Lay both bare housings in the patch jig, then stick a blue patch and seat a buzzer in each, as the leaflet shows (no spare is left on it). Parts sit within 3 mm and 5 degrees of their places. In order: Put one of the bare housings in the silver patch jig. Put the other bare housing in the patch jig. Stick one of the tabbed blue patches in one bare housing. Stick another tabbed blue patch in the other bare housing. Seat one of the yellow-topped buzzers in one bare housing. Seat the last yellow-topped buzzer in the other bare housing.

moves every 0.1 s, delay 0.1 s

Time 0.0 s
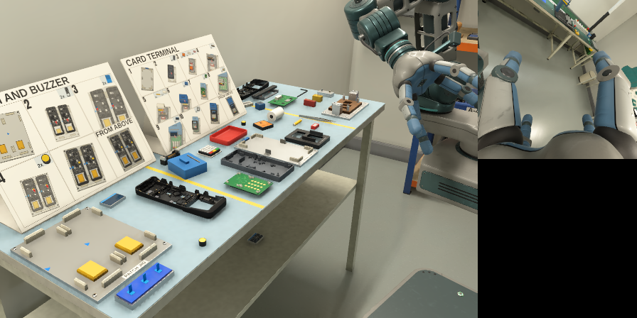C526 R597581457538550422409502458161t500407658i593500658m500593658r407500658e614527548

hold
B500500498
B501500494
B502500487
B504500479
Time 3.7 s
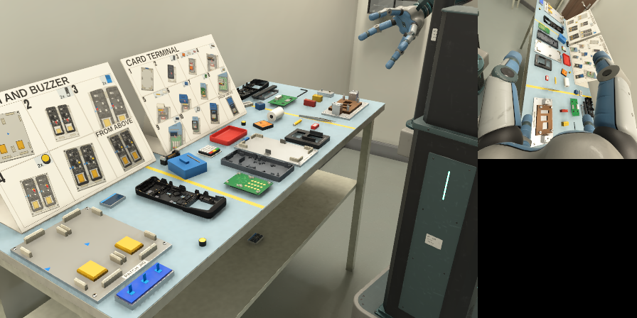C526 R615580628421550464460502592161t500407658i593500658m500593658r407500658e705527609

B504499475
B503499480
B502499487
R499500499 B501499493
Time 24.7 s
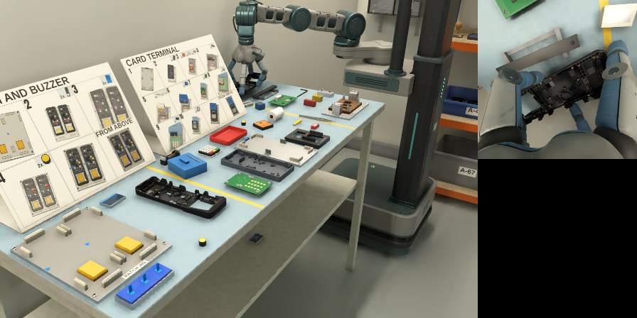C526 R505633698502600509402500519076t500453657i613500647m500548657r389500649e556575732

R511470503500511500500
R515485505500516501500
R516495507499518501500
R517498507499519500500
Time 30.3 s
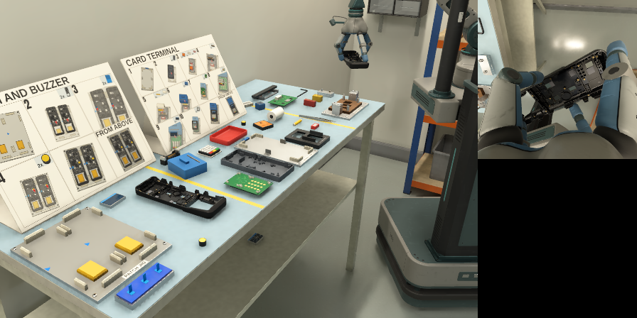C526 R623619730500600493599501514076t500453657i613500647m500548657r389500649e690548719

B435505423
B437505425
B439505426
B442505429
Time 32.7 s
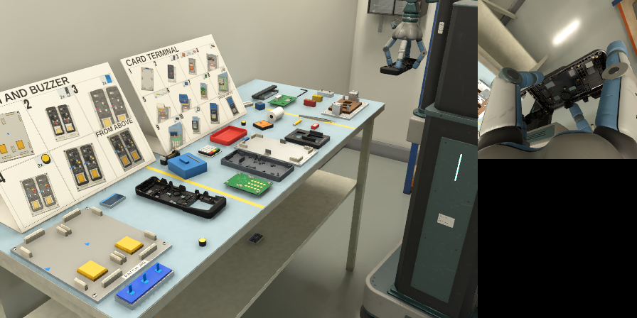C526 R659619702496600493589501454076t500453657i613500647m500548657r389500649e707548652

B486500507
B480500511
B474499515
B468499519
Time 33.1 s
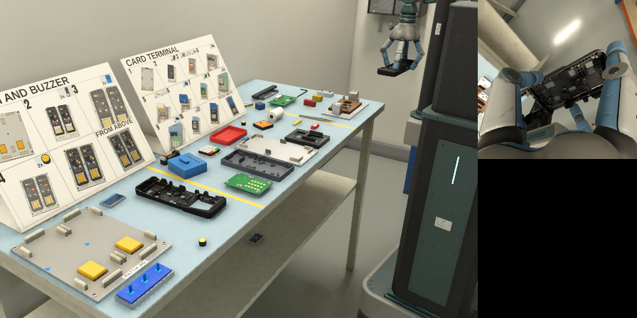C526 R651619695496600493589501455076t500453657i613500647m500548657r389500649e700548646

B463499521
B458498522
B453498525
B449498524
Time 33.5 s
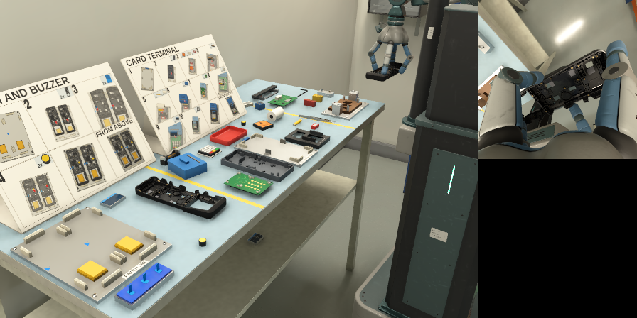C526 R632619678496600493592501460076t500453657i613500647m500548657r389500649e685548633

B445497524
B441497525
B437497523
B434497523
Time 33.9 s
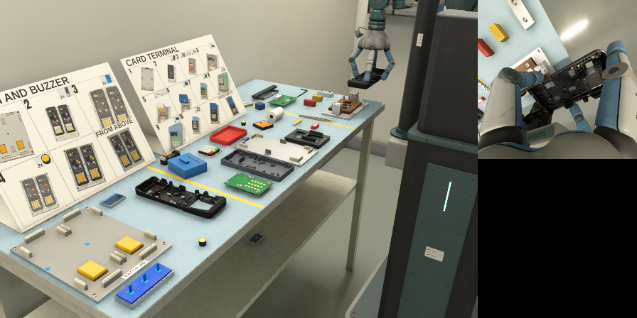C526 R611619657497600493594501466076t500453657i613500647m500548657r389500649e665548613

B432497524
B430497523
B429497522
B428497522
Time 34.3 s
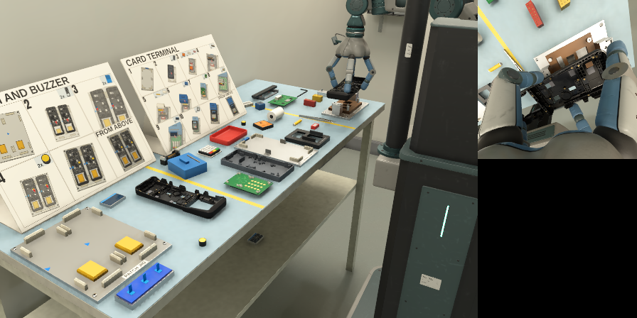C526 R585619627497600493596501474076t500453657i613500647m500548657r389500649e642548588

B427497523
B427497523
B428497522
R500500500 B429498521
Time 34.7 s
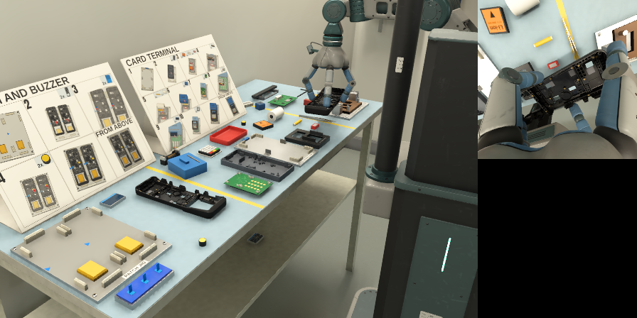C526 R559619590498600492598501482076t500453657i613500647m500548657r389500649e622548559

B430498521
B432498522
B435498522
B437498520
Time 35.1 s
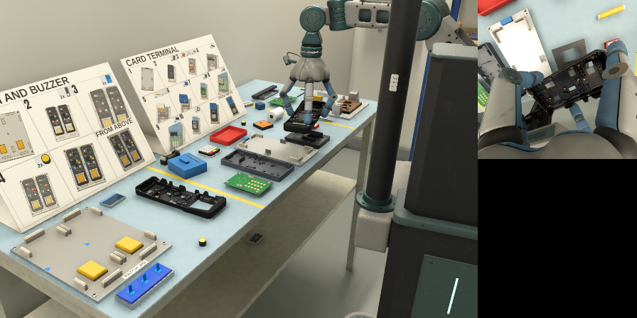C526 R540619558499600492599501489076t500453657i613500647m500548657r389500649e604548531

B440498519
B444498517
B449499515
R501500501 B453499513
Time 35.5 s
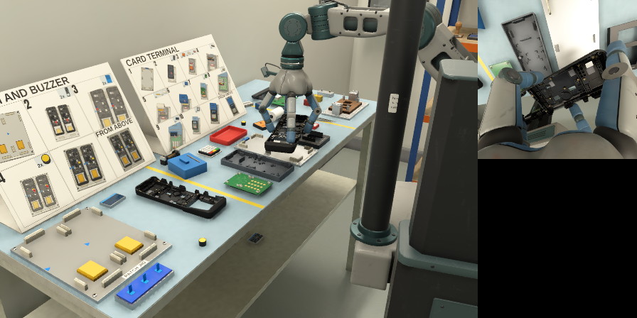C526 R527619533499600492600501495076t500453657i613500647m500548657r389500649e591548507

B457499512
B462499511
B468500508
B474500505
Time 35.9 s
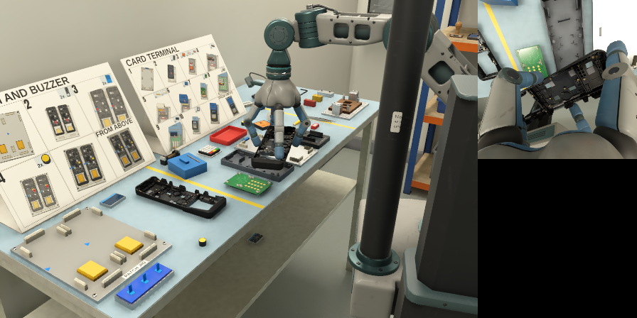C526 R518619514499600492600501499076t500453657i613500647m500548657r389500649e583548490

B479500504
B484500504
B490500503
hold
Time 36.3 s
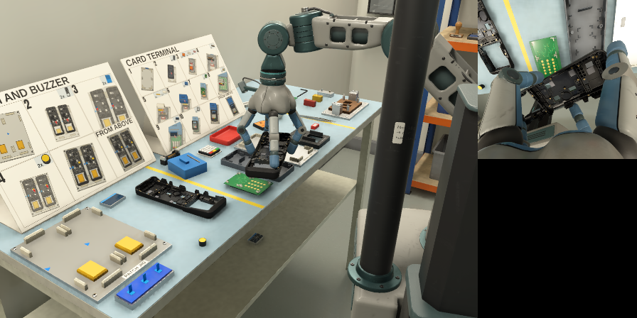C526 R515619506499600492600501500076t500453657i613500647m500548657r389500649e581548483

hold
hold
hold
B500500500
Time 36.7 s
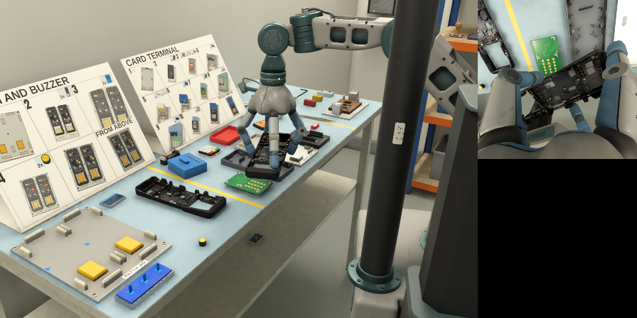C526 R515619506499600492600501500076t500453657i613500647m500548657r389500649e581548483

B501500504
B503500511
B506500521
B508500530
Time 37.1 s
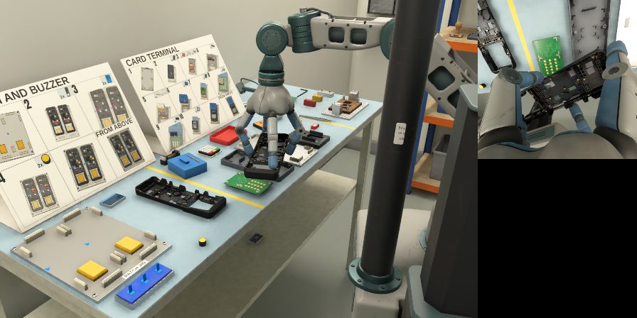C526 R512619505500600492600501504076t500453657i613500647m500548657r389500649e579548484

B510500538
B512501545
B514501552
R499500499 B515501558
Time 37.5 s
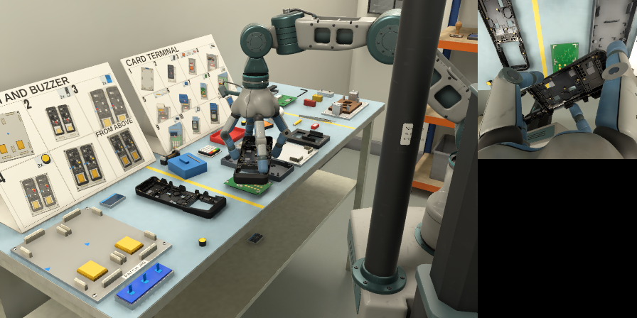C526 R502619498501600492599501515076t500453657i613500647m500548657r389500649e571548486

B517501563
B519501569
B520502574
B521502579
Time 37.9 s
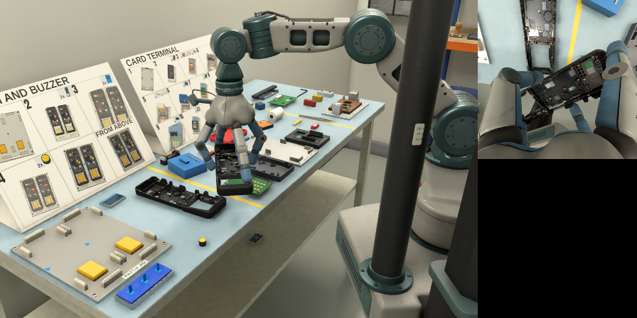C526 R486619483502600492593501538076t500453657i613500647m500548657r389500649e557548487

B522502580
B522502582
B523502583
B523502584
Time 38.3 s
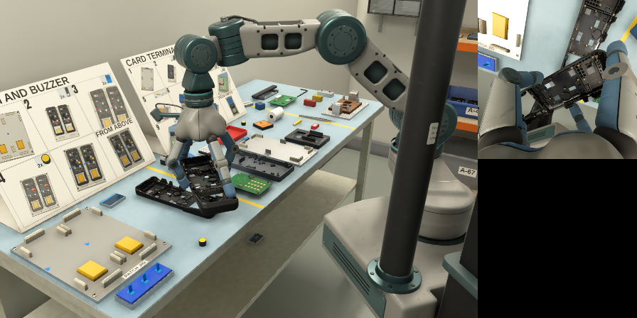C526 R473619464504600493581501559076t500453657i613500647m500548657r389500649e541548485

B523502583
B522502582
B522502579
B521502576
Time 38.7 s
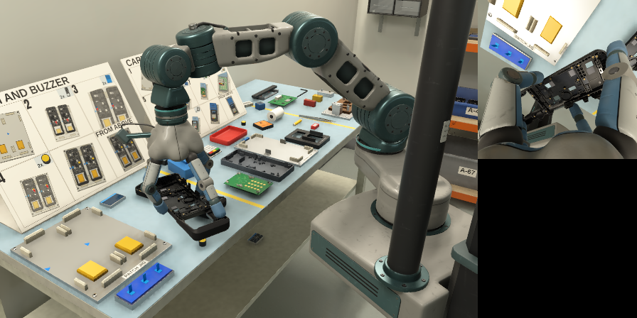C526 R466619444506600494566501575076t500453657i613500647m500548657r389500649e526548479

B520502572
B518502567
B517502561
B516502554
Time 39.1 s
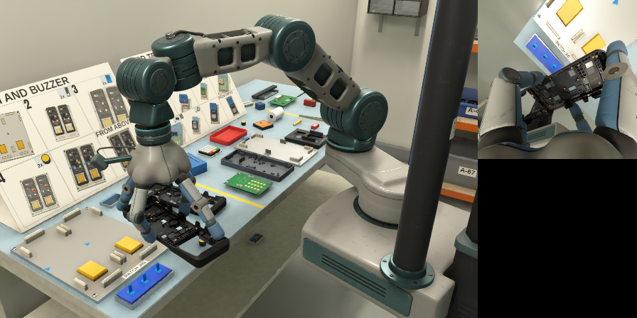C526 R463619424507600496548501587076t500453657i613500647m500548657r389500649e514548471

B514501548
B512501541
R500499501 B510501535
B507501528
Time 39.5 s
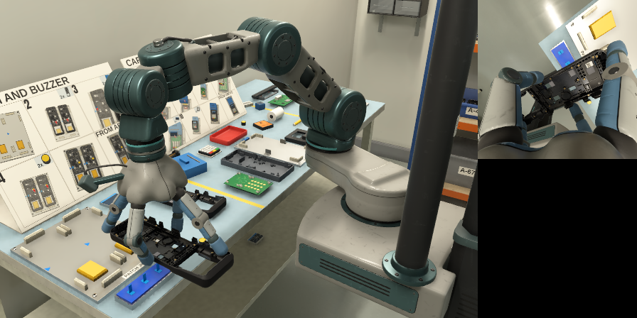C526 R463619412507600497536501593076t500453657i613500647m500548657r389500649e508548465

B505501519
B503501511
R500500501
hold
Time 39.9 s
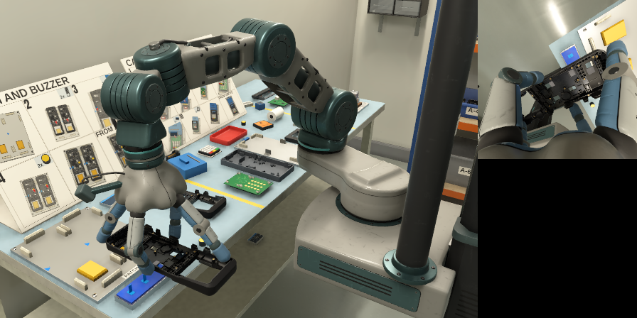C526 R463619409507600497533501594076t500453657i613500647m500548657r389500649e506548463

hold
hold
R493502504 B500500500
R485504508e493498502
R475507514e487496502
